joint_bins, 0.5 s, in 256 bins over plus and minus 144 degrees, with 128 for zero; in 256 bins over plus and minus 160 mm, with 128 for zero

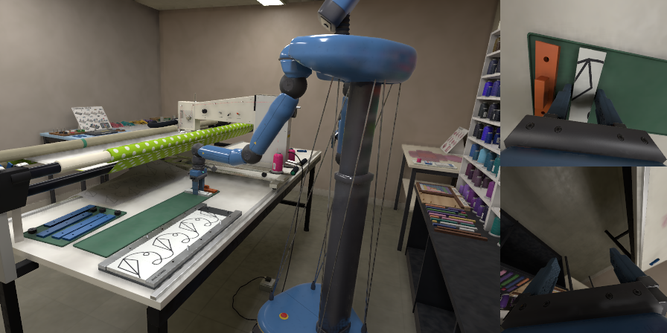R joints 50 1 132 0 -108 31, 335 -520 1064, 27 -32 -91, 96 20 22, 94. L joints 22 24 68 0 -91 6, 541 402 871, 0 0 -100, -48 88 0, 46. Torso joints 777. Base. Camera -846 1156 1422, 76 -60 -25, -61 -79 5

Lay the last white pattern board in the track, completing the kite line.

128 128 128 128 128 128 255 128 128 128 128 128 128 81 128 128 128 128
